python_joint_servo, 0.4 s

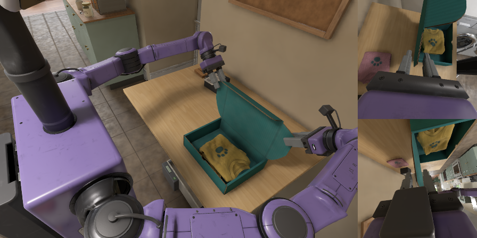R joints 86 38 101 45 94 103 -114, 661 -247 255, 4 70 -71, -100 4 -2, 31. L joints 84 25 108 44 88 99 -106, 672 129 255, 1 -71 -70, -100 1 -2, 31. Torso joints 842. Base. Camera 97 -404 795, 39 59 -71, 83 -55 0
right.servo_j([1.502, 0.661, 1.759, 0.781, 1.634, 1.806, -1.996])
right.gripper.move(0.031)
left.servo_j([1.457, 0.443, 1.880, 0.763, 1.536, 1.725, -1.847])
left.gripper.move(0.031)
torso.move(0.842)
base.move(0.000, 0.000, 0.000)

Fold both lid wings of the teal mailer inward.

right.servo_j([1.463, 0.649, 1.772, 0.817, 1.648, 1.737, -1.950])
left.servo_j([1.424, 0.416, 1.886, 0.771, 1.540, 1.670, -1.817])
